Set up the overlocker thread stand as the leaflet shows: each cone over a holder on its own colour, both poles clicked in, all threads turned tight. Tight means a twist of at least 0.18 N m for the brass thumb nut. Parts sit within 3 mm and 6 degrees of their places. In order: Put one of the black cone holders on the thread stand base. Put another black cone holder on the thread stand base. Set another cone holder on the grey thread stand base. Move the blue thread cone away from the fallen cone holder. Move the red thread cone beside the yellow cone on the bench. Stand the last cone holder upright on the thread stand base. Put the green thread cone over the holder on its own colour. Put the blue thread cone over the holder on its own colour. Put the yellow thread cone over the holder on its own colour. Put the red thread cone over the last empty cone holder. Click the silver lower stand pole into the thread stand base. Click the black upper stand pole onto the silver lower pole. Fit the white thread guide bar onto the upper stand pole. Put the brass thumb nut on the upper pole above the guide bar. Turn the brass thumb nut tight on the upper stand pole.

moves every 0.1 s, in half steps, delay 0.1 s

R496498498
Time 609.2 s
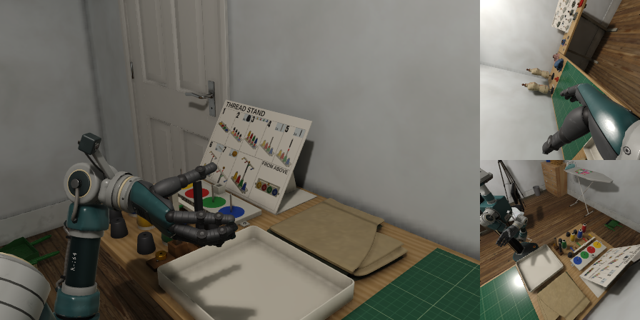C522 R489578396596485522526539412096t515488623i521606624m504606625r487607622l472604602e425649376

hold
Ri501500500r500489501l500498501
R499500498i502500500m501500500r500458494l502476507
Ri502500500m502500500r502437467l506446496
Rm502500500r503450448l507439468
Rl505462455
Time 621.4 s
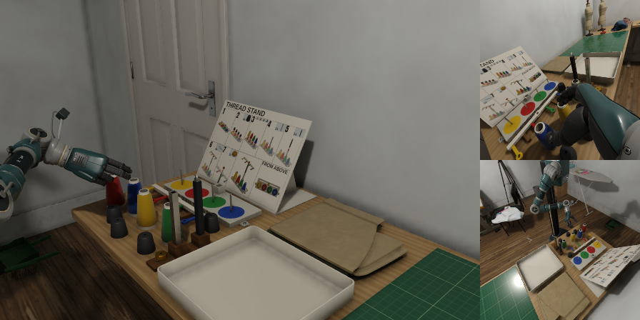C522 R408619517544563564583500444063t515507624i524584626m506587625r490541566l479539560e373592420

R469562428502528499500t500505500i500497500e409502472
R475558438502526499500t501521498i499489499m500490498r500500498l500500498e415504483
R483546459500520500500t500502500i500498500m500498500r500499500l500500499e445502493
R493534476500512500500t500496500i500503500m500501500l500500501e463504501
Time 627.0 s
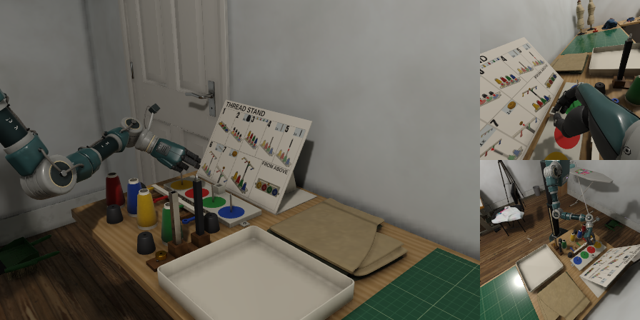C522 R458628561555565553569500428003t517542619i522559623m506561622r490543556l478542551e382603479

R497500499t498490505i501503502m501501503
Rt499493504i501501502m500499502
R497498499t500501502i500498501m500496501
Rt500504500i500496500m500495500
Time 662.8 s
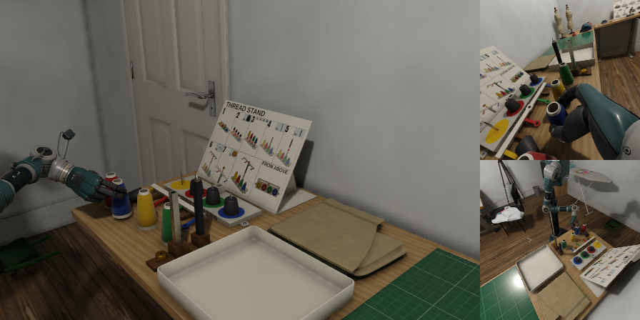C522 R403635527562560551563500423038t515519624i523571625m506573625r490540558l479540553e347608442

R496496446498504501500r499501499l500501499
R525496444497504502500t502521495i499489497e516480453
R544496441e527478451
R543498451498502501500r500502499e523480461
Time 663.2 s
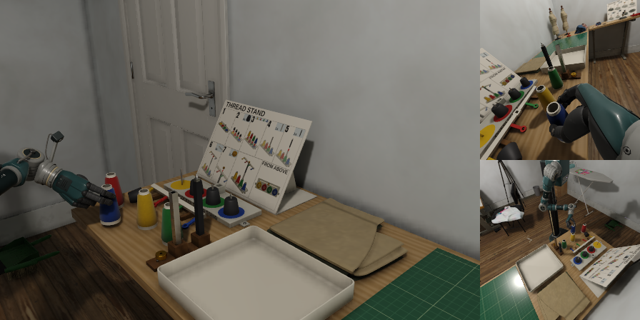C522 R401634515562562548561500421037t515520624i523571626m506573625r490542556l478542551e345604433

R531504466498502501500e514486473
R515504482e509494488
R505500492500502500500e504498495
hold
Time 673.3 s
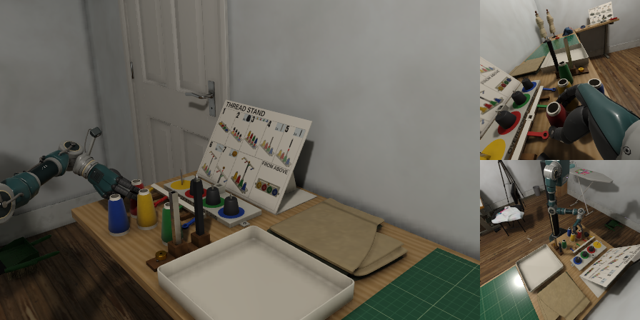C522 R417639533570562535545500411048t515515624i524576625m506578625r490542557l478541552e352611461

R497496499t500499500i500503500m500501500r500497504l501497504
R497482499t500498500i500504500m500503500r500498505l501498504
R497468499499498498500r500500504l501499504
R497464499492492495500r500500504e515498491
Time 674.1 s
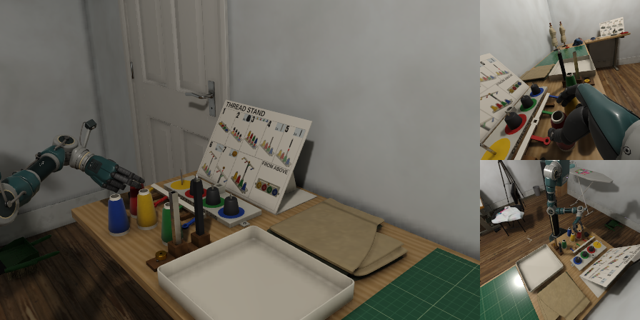C522 R417630533570562535555486417055t515512624i524582625m506582625r490541566l479539559e356611458

R497476502473476486500
R497476502474476487500
R497476502474476487500
R497476502474476487500
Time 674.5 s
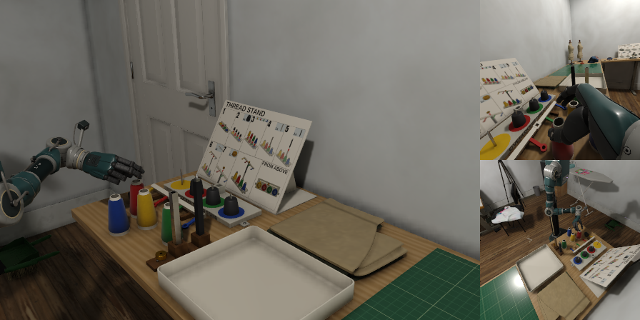C522 R416625534570562535565465433055t515512624i524582625m506582625r490540566l478539560e361609453

R494476501473478486500
R494476501473478486500e539484475
R495478503474476487500
R496478505474476487500
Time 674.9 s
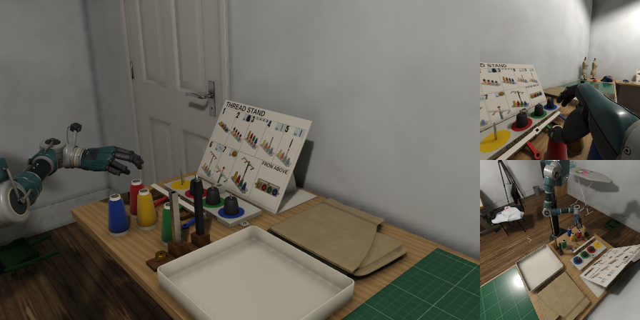C522 R416620534570563535571447454055t515512624i524582625m506582625r490540566l478539560e368607448

R493478504474476487500
R490478506474476487500
R491478508474478487500
R490480511473478486500
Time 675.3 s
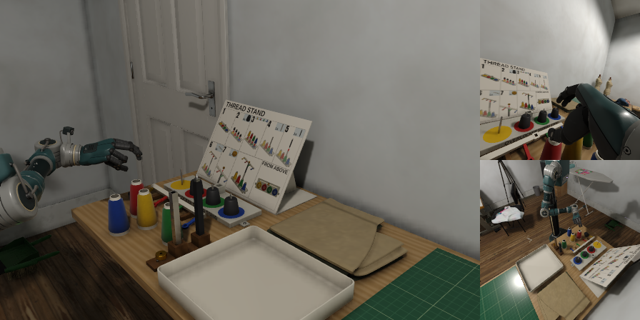C522 R415616535569563535572434478055t515512624i524582625m506582625r490540566l478539560e375603443

R488482512473476486500
R487488513474476487500
R485492514474476487500e536478490
R483496515474476487500e535478493
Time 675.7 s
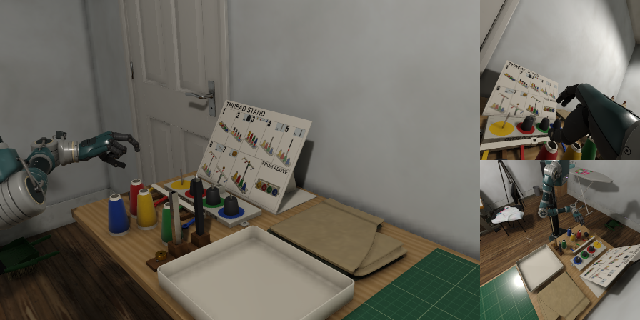C522 R413613538569564535567426504055t515512624i524582625m506582625r490540566l478539560e382599440

R484502516474478487500e531480493
R484506516474478487500
R484508516474476487500
R485510514474476487500
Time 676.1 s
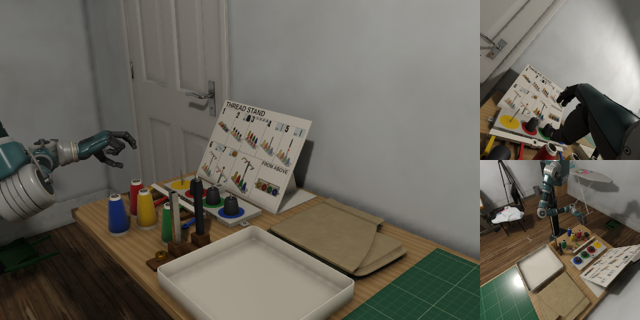C522 R409614541569564534557423530055t515512624i524582625m506582625r490540566l478539560e388595439

R487512513474476487500
R487514513474476487500
R488514514474476487500
R488514514472476489500
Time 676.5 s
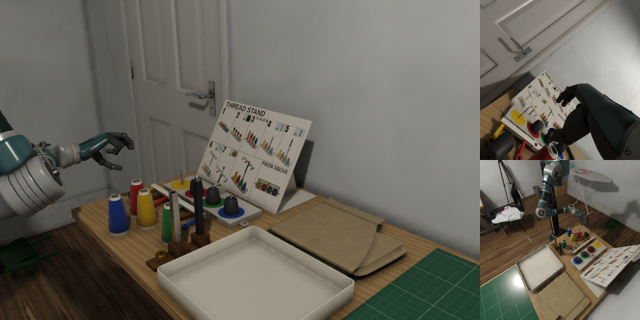C522 R407617544569564534542427553055t515512624i524582625m506582625r490540566l478539560e394591439

R489514513474476487500
R488514512474476487500
R490516511474478487500
R490516511474478487500
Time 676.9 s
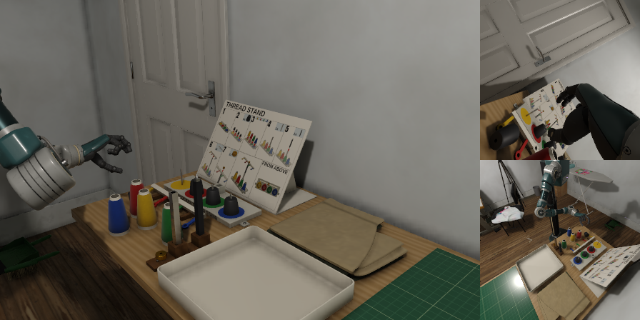C522 R405620547569565534525436573055t515512624i524582625m506582625r490540566l478539560e399587439

R493516511474476487500
R493518511474476487500e533472508
R493518509472476489500
R496518509472476489500
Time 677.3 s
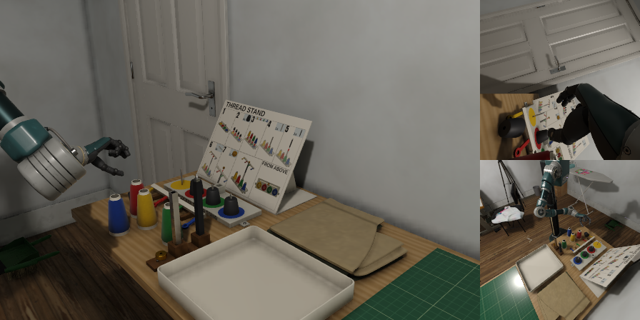C522 R404624549569564533505450586055t515512624i524582625m506582625r490540566l478539560e404582440

R496518509474476487500
R495520508474476487500
R497520506474478487500
R499520505474478487500
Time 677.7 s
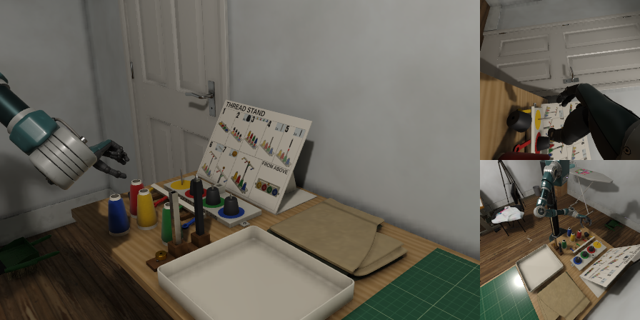C522 R403629551569565533485469594055t515512624i524582625m506582625r490540566l478539560e410578443

R500520504474478487500
R502520503478480490500
R502518503484486493500
R501510502
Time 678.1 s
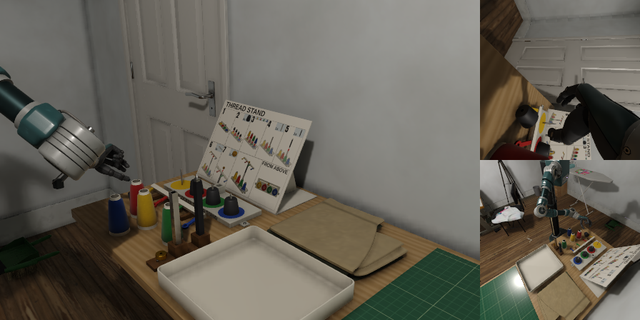C522 R404633552570564532469487594055t515512624i524582625m506582625r490540566l478539560e413574446

R497504499497498499500
R497500499
hold
R500500500
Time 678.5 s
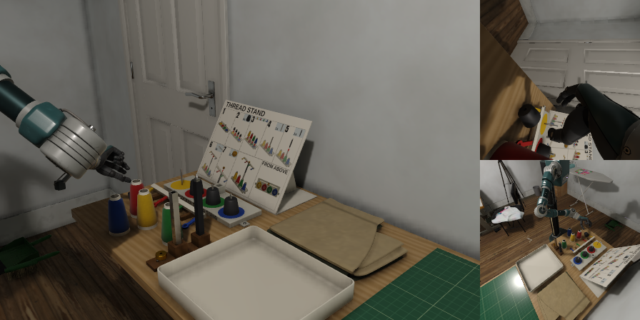C522 R404634552569565532467489594055t515512624i524582625m506582625r490540566l478539560e414573446

R500514500
R503532501
R506552503
R509564504
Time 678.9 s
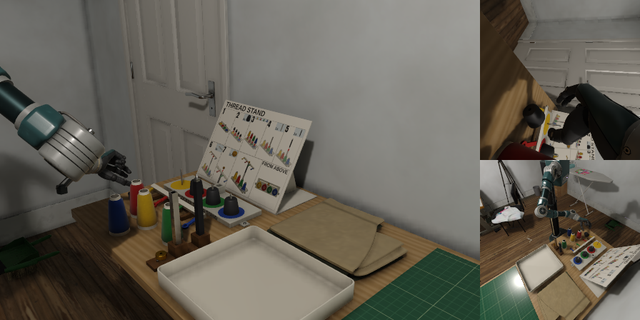C522 R405639552569565532467489594055t515512624i524582625m506582625r490540566l478539560e413575447

R509564504
R508552502t500503500i500497500m500497500e486520508
R505536501t500505500i500495500m500495500
R503524501i500495500m500495500
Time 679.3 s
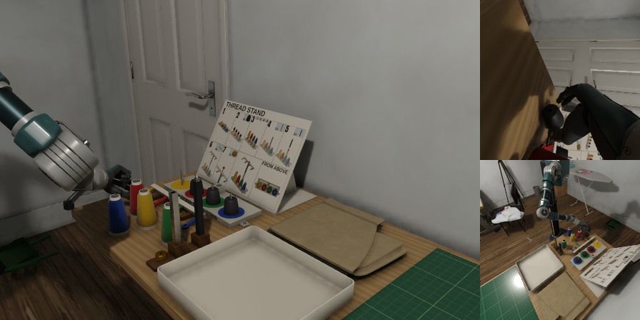C522 R408652553570564532467489594052t515513625i524580625m506580625r490540566l478539560e409581448

R500512500t500504500i500495500m500495500
Rt500504500i500496500m500495500
Rt500504500i500495500m500495500
Rt500504500i500496500m500495500
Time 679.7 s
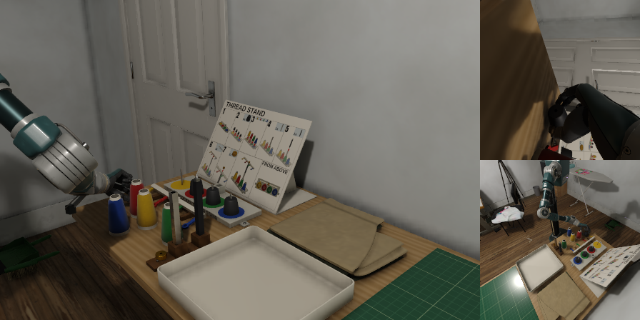C522 R408654553569564532467489594041t515518625i524574625m506574625r490540566l478539560e407583449

Rt500499500i500496500m500501500
Ri500496500m500501500
R497496499t500503499i499500500m500498499
R496484498501500502500t501512498i499498499m500494498r500500499l500500499
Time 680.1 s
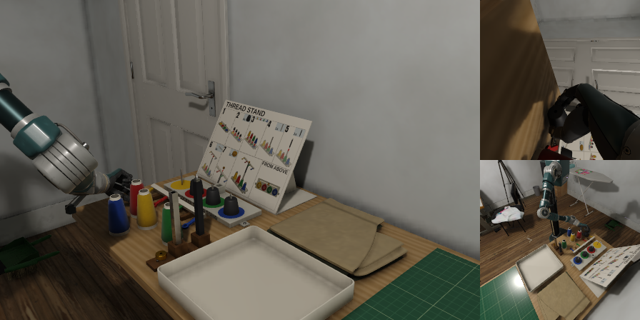C522 R408654553569565532467489594040t515517625i524570625m506574625r490540566l478539560e408582449

R495470499504504502500t502520496i499494499m500491498r500500497l501500497
R495468499511512507500t502523495i499490498m499489497
R497472499520520514500i499489498r500500497l501501497
R498474501524522516500m499488496r500500497l501501497
